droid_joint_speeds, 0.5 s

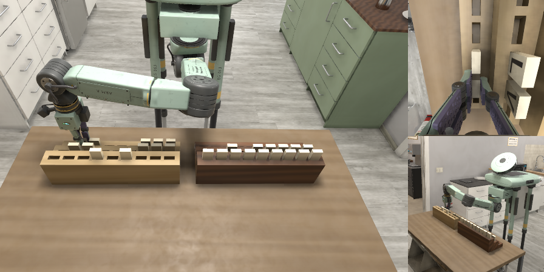R joints -10 109 81 106 70 94 -9, 546 -335 58, 0 0 -100, 100 0 0, 11. Torso joints 572. Base. Camera 1135 -19 742, -67 8 -74, 4 100 7

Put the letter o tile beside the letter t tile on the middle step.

[0.00, 0.06, -0.07, -0.06, -0.07, 0.07, 0.02, 1.00, 0.000, 0.000, 0.000, 0.000]
